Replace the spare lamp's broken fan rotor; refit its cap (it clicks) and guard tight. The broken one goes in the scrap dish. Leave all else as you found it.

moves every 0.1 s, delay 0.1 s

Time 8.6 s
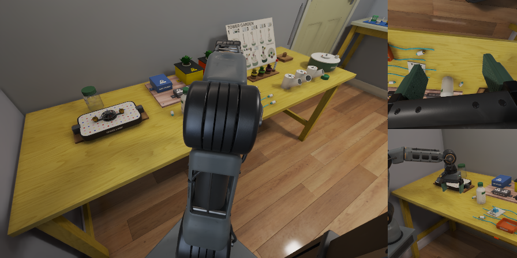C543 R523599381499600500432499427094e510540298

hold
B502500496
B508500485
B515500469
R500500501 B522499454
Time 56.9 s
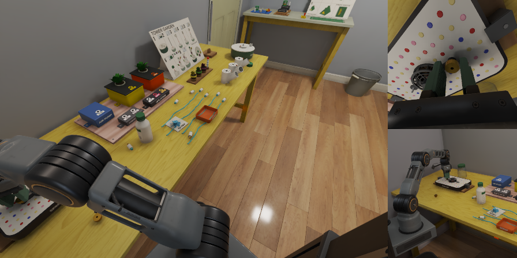C543 R366633309500600500408500462027e448566293

R500500500499560500500
R500500500500560501500
R500500500500559501500
R500500500500560501500
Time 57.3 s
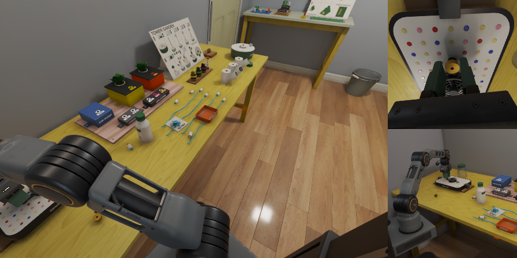C543 R366633309500600500413500549027e448566293

R500500500500560500500
R500501500499556500500
R500501500500534500500
R501500501500512500500
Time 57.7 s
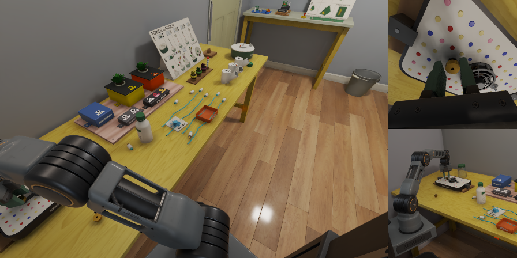C543 R366633309500600500481500598027e448566293

hold
hold
R500500500500499500492
R500501500
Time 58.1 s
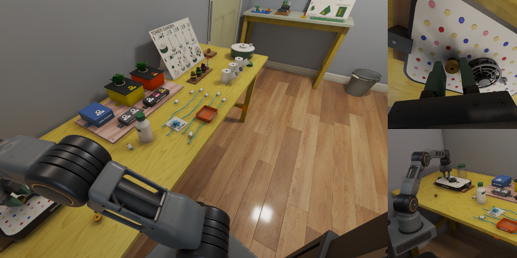C543 R366633309500600500492500600027e448566293

hold
R500501500500495500500
R500501500500474500500
R500500500500452500500
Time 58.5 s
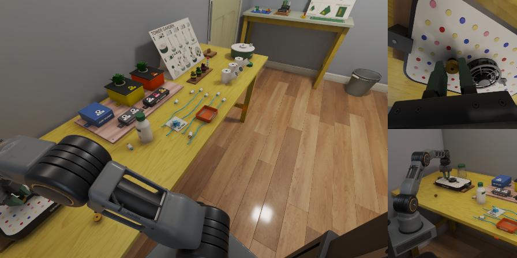C543 R366633309500600500489500599022e448566293

R500500500500442500500
R500500500501440500500
R500500500501440500500
R500500500500440499500
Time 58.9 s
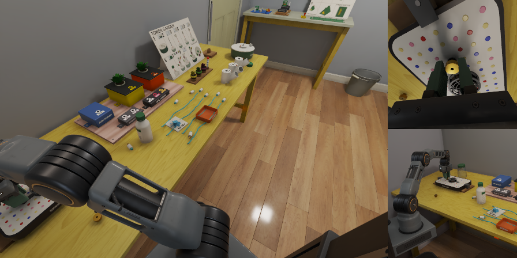C543 R366633309500600500421500562022e448566293

R500500500500440499500
R500500500500441500500
R500500500500441500500
R500500500500440500500
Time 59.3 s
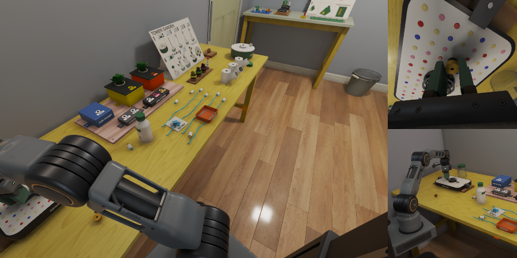C543 R366633309500600500403500477022e448566293

R500500500501440500500
R500500500501440500500
R500500500501440499500
R500500500501440499500
